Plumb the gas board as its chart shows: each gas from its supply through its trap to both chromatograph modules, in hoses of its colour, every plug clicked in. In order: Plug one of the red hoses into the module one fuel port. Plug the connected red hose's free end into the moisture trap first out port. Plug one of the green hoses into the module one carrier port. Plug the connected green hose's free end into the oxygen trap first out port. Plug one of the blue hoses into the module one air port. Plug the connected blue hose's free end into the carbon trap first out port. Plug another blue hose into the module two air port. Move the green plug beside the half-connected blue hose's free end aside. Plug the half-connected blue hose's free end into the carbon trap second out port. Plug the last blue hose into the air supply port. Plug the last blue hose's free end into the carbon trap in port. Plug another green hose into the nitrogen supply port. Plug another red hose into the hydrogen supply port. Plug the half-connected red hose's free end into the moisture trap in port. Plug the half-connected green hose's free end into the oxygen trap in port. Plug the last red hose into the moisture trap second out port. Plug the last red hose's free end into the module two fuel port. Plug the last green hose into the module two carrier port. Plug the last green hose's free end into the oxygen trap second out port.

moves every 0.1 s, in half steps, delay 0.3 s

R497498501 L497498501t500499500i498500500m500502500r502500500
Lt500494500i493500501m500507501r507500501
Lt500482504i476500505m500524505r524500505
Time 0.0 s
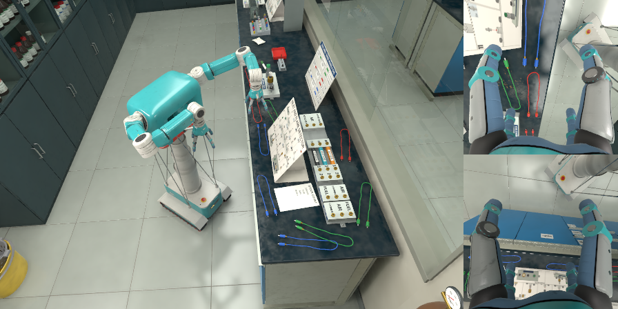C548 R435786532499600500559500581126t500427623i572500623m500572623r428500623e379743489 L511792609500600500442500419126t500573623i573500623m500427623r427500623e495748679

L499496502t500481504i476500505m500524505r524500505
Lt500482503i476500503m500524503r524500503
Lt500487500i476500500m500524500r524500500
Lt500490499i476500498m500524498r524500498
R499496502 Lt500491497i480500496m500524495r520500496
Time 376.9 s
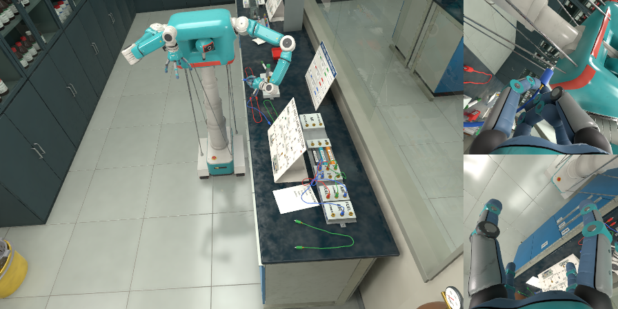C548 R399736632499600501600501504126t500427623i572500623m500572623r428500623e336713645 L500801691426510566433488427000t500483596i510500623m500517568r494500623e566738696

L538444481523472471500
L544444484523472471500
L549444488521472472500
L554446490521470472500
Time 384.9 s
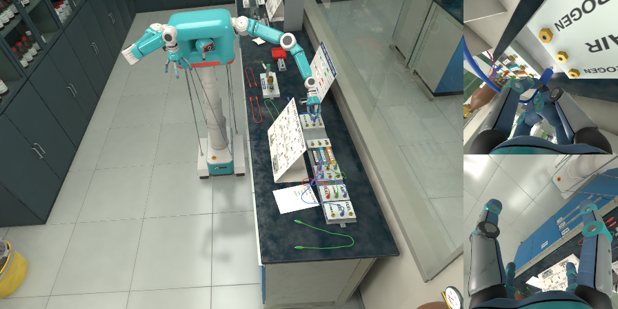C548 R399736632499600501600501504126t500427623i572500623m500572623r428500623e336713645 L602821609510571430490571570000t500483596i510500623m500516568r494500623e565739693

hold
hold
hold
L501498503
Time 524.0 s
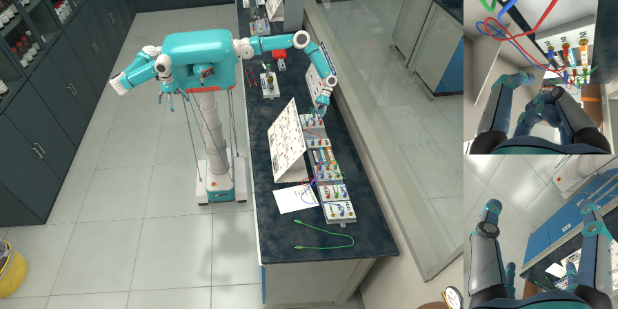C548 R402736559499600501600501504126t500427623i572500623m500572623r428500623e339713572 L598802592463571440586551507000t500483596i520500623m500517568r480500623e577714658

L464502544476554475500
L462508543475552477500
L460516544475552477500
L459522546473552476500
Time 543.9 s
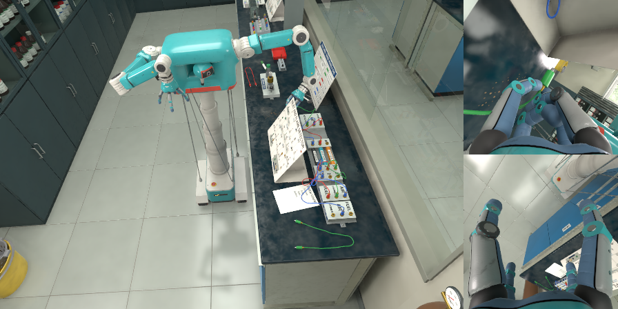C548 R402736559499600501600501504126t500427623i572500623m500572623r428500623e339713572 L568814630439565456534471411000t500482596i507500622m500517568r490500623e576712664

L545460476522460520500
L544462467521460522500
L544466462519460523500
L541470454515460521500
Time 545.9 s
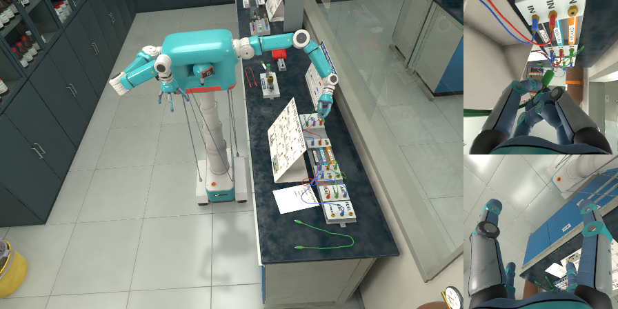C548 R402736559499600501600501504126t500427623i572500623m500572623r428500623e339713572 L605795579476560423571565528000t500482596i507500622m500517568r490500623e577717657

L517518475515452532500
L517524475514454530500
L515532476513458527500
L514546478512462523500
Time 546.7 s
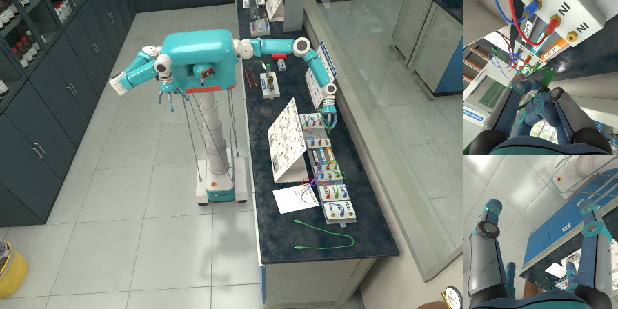C548 R402736559499600501600501504126t500427623i572500623m500572623r428500623e339713572 L614811567499569428504572569000t500483596i506500622m500517568r490500623e577727648

L500530500
L499516502500498500500
L499502502
hold
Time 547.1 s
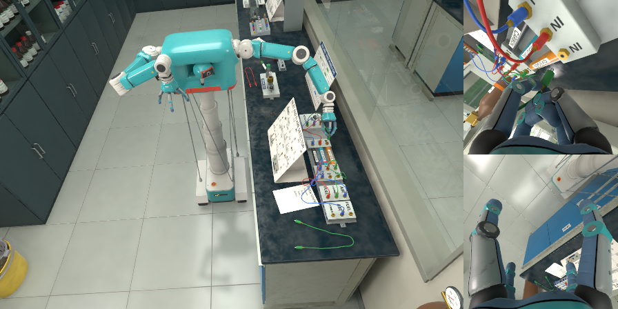C548 R402736559499600501600501504126t500427623i572500623m500572623r428500623e339713572 L614820566501570429499571570000t500482596i506500622m500517568r490500623e576736645

hold
hold
L500502504
L501508509
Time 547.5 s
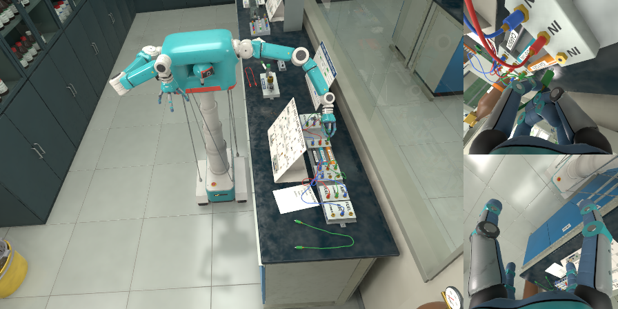C548 R402736559499600501600501504126t500427623i572500623m500572623r428500623e339713572 L614820566501570429499571570000t500483596i506500622m500516568r490500623e576736645

L501514509
L500514504
L499508502
hold
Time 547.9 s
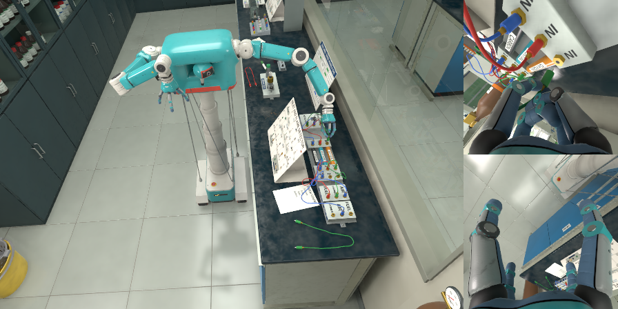C548 R402736559499600501600501504126t500427623i572500623m500572623r428500623e339713572 L615822568501570429499571570000t500482596i506500622m500517568r490500623e575738645

hold
hold
L500498500
L502500501
L499502502
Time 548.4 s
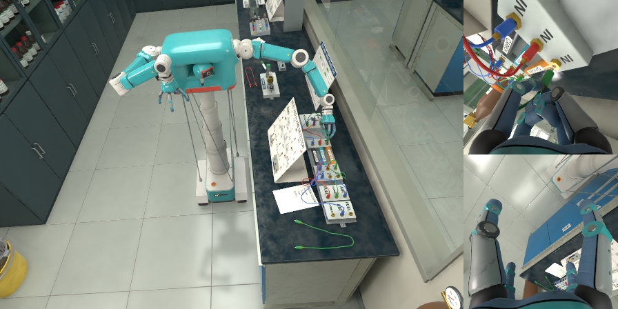C548 R402736559499600501600501504126t500427623i572500623m500572623r428500623e339713572 L615824568501570429499571570000t500482596i506500622m500517568r490500623e575739645

L499504502
L499504502
L500502500
hold
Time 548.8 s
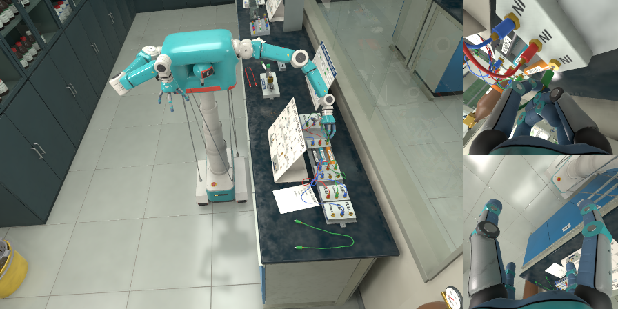C548 R402736559499600501600501504126t500427623i572500623m500572623r428500623e339713572 L615825568501570429499571570000t500483596i506500622m500516568r490500623e575740644

L499500502
L499500502
hold
hold
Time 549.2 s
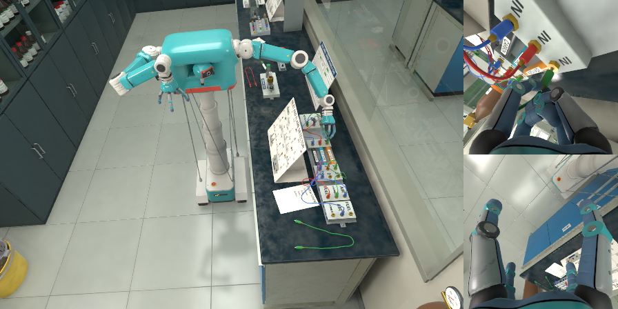C548 R402736559499600501600501504126t500427623i572500623m500572623r428500623e339713572 L615825568501570429499571570000t500482596i506500622m500517568r490500623e575741644

L500504500
L499508502
L497510501
L497514501
L497516501i502500502r505500500
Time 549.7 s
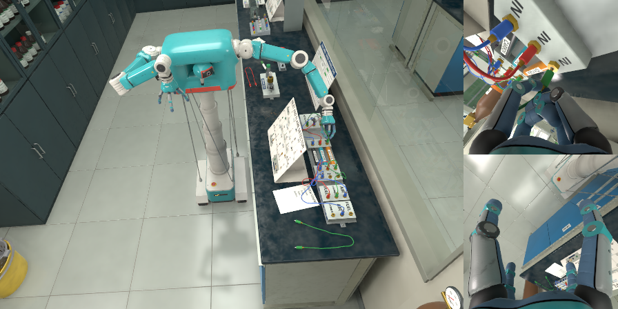C548 R402736559499600501600501504126t500427623i572500623m500572623r428500623e339713572 L615825568501570429499571570000t500483596i506500622m500516568r490500623e575741644

L497518501i503500504r508500500
L497520501i501500503r510500499
L497524503i500500502r511500498
Lr510500496
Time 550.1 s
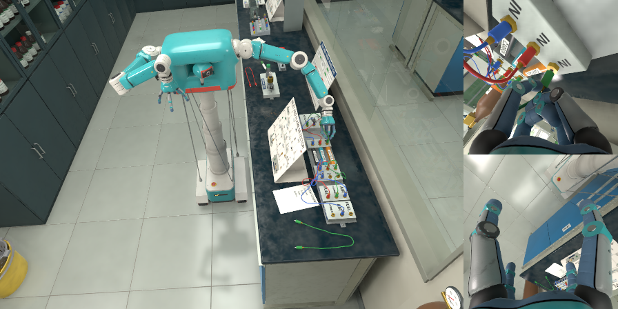C548 R401736559499600501600501504126t500427623i572500623m500572623r428500623e339713572 L615826568502570428499572570000t500482596i506500622m500516568r491500624e574742644

Li495500499r509500495
hold
hold
hold
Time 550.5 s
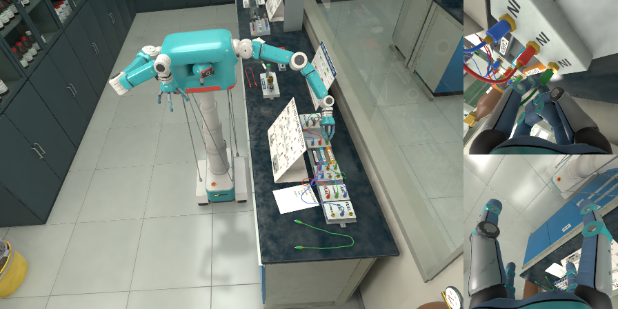C548 R401736560500600501600500504126t500427623i572500623m500572623r428500623e339713572 L615826567502569428499572569000t500482596i510500625m500517568r495500625e574743643

L498524506
L500524506
L501524509
hold
L498518504i496500496r498500498
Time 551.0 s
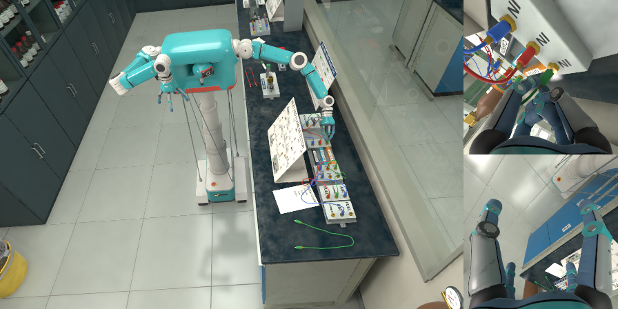C548 R401736560500600501600500504126t500427623i572500623m500572623r428500623e339713572 L615826567502569428499572569000t500483596i510500626m500517568r495500624e574744643

Lr494500499
Lr492500500
Li494500495r495500499
Li492500496r498500501
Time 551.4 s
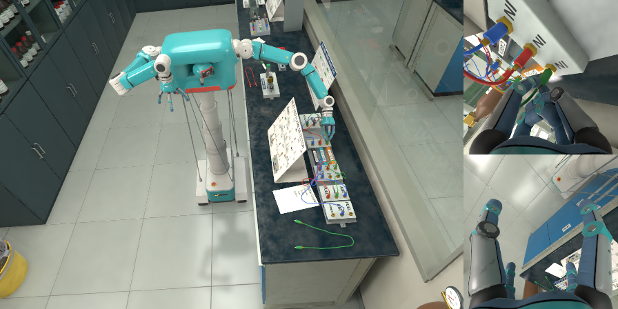C548 R401736560499600501600501504126t500427623i572500623m500572623r428500623e339713572 L615827568501569428499572569000t500482596i509500624m500517568r493500623e574744643

L502504505i491500497r503500501
L502496505
L503492503
L503490503i500500501r507500498
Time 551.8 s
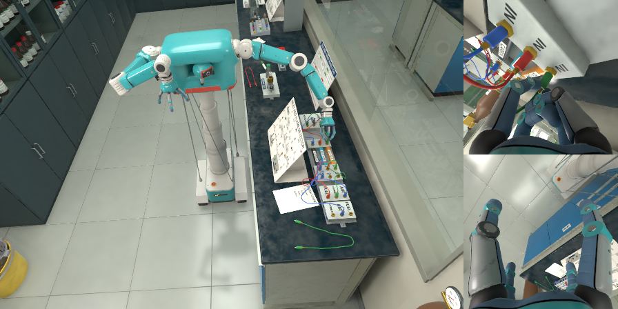C548 R401736559499600501600501504126t500427623i572500623m500572623r428500623e339713572 L614828568501570428499572570000t500483596i507500622m500517568r487500623e574744643

L504490502r512500496
Lr514500494
Li498500499r509500496
Li495500497
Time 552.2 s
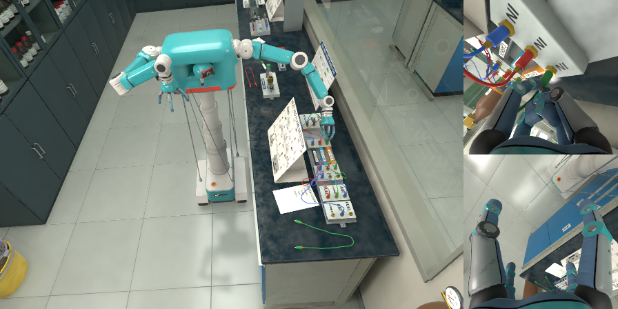C548 R402736559499600501600501504126t500427623i572500623m500572623r428500623e339713572 L615827568501570429499571570000t500482596i507500624m500517568r491500624e574742644

Li503500499r498500499
Li510500500r490500501
Li510500500
Li511500501r490500500
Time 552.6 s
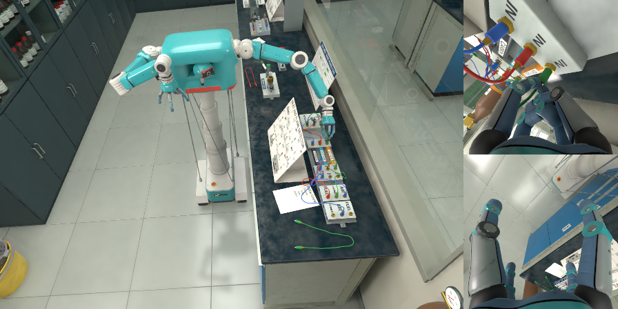C548 R402736559499600501600501504126t500427623i572500623m500572623r428500623e339713572 L615827569501570429499571570000t500482596i509500624m500517568r497500622e574742644

Li505500501r488500501
Li502500500r491500501
Li500500499r494500501
Lr498500500
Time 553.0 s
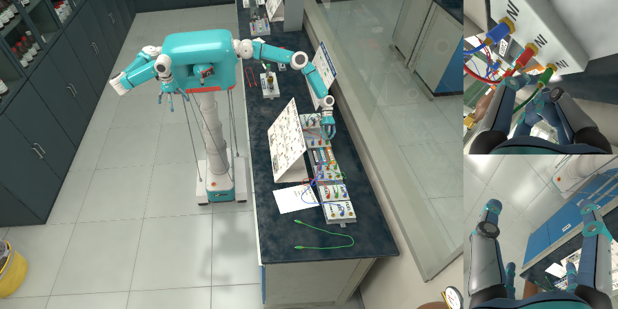C548 R402736559499600501600501504126t500427623i572500623m500572623r428500623e339713572 L615827568501570429499571570000t500483596i519500624m500516568r487500622e574742644

hold
hold
L500484511501502498500
L500470520500504496500
L503458525498510488500
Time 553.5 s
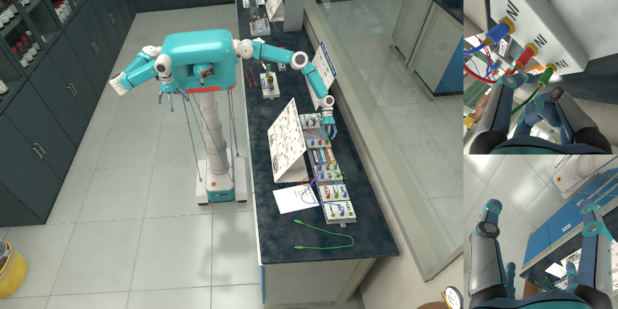C548 R402736559499600501600501504126t500427623i572500623m500572623r428500623e339713572 L615827568501570429499571570000t500482596i520500623m500517568r480500623e574742644

L504452526500520480500
L509446521501532468500
L509446515500542459500
L510456513500544454500
